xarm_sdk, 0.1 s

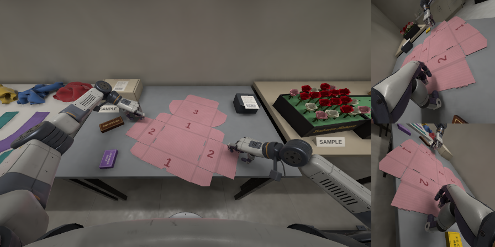R 389 -232 24, 11 13 -99, 61 77 17, 26, tips 16 18 107, 16 75 107, 6 44 74, -10 40 66, -21 39 60. L 609 273 24, -3 -17 -98, 15 97 -18, 26, tips 16 -18 106, 16 -75 107, 6 -44 74, -10 -40 66, -22 -39 59. Base. Head 0 50. Camera 127 0 563, 65 0 -76, 0 -100 0
right.set_servo_cartesian([389.4, -231.9, 23.8, 170.2, 0.2, 141.4])
right.set_gripper_position(235)
right.move_thumb(16.2, 17.8, 107.2)
right.move_index(16.3, 74.9, 107.2)
right.move_middle(6.3, 43.7, 74.1)
right.move_ring(-9.8, 40.0, 66.4)
right.move_little(-21.2, 38.8, 59.5)
left.set_servo_cartesian([609.4, 272.7, 23.6, -169.9, -0.2, 171.3])
left.set_gripper_position(230)
left.move_thumb(15.9, -18.3, 106.4)
left.move_index(16.3, -75.0, 107.3)
left.move_middle(6.3, -43.5, 73.9)
left.move_ring(-10.0, -40.0, 65.7)
left.move_little(-21.7, -38.9, 59.3)
base.move(0.0, 0.0, 0.0)
head.move(0.0, 49.8)

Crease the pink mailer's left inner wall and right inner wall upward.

right.set_servo_cartesian([389.1, -231.1, 16.8, 170.2, 0.1, 141.5])
right.set_gripper_position(244)
right.move_thumb(16.2, 17.5, 106.8)
right.move_index(16.0, 76.0, 107.3)
right.move_middle(6.3, 43.8, 74.6)
right.move_ring(-9.9, 40.0, 66.7)
right.move_little(-21.0, 38.7, 60.0)
left.set_servo_cartesian([609.6, 272.8, 17.1, -170.0, -0.1, 171.5])
left.set_gripper_position(241)
left.move_thumb(15.7, -17.3, 106.3)
left.move_index(15.7, -75.8, 107.3)
left.move_middle(6.3, -43.6, 74.2)
left.move_ring(-10.0, -40.1, 66.0)
left.move_little(-21.2, -38.9, 58.8)
head.move(-0.1, 49.8)
